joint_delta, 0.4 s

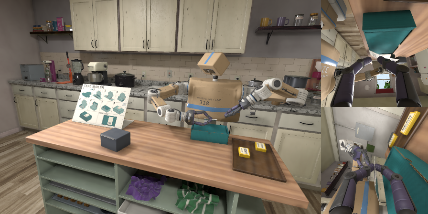R joints 86 35 -100 82 6 53 -112, 440 -16 132, -19 98 -4, 22 0 -98, 0, tips 0 -6 145, 0 5 146. L joints 100 47 -71 117 -60 25 -3, 364 83 149, 1 -75 -67, 100 1 0, 13, tips 0 15 146, 0 -14 146. Torso joints 389. Base. Camera 1452 -41 468, -93 -26 -27, -28 96 3

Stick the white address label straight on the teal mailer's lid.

R500499500498499500501500t500523486i500466476 L500500500499500500500501t500500500i500500500 B500500500
